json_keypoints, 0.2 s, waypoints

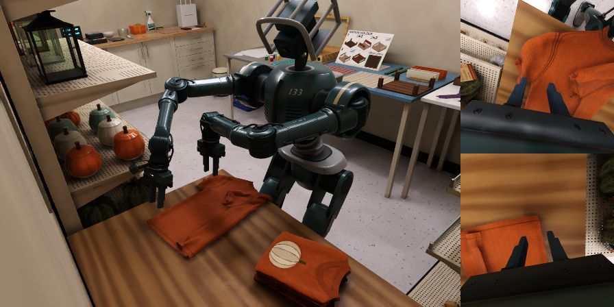R 586 -155 874, 26 2 -97, 9 -100 0, 39. L 332 -175 879, 12 1 -99, -12 99 0, 40. Base. Camera 935 718 1551, -54 -69 -49, -76 64 -6
{"right": {"points": [555.3, -158.2, 989.4, 583.8, -126.0, 873.6, 588.8, -184.5, 873.5]}, "left": {"points": [317.0, -176.7, 998.4, 328.1, -145.4, 879.2, 335.1, -205.4, 879.4]}, "base": [0.0, 0.0, 0.000]}

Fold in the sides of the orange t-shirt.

{"right": {"points": [555.0, -159.5, 989.6, 582.9, -125.7, 874.1, 588.5, -184.1, 873.3]}, "left": {"points": [315.3, -181.7, 997.6, 329.6, -150.7, 878.7, 334.1, -210.9, 878.8]}}
